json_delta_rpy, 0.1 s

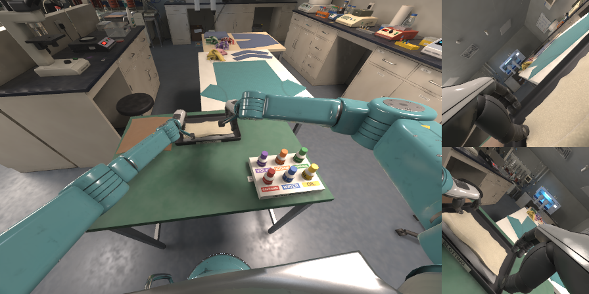R 613 -117 938, 21 0 -98, 97 9 21, 50, tips 15 14 125, 21 79 125, 4 79 125. L 758 95 833, 51 -4 -86, -85 12 -51, 31, tips 14 -23 125, 21 -69 125, 5 -69 125. Base. Head -8 50. Camera 152 -10 1336, 64 -9 -76, -14 -99 0

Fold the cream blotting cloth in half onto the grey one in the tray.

{"left": {"position": {"x": 1.7, "y": -0.6, "z": 0.6}, "grip": 0.34}}
